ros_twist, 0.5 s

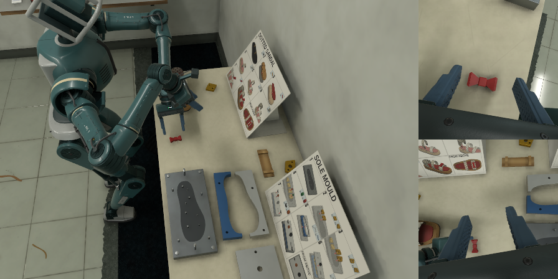R 459 -276 333, 56 11 -82, 21 -98 1, 48. L 372 -180 69, 7 -57 -82, -99 -10 -1, 72. Base. Camera 346 -1122 1251, 11 59 -80, 99 -16 2

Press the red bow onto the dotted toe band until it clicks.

right_twist: {linear: {x: 0.000, y: 0.000, z: 0.000}, angular: {x: 0.00, y: 0.00, z: 0.00}}
right_gripper: {position: 0.048}
left_twist: {linear: {x: 0.006, y: -0.002, z: -0.075}, angular: {x: -0.01, y: 0.01, z: 0.00}}
left_gripper: {position: 0.072}
cmd_vel: {linear: {x: 0.000, y: 0.000}, angular: {z: 0.000}}
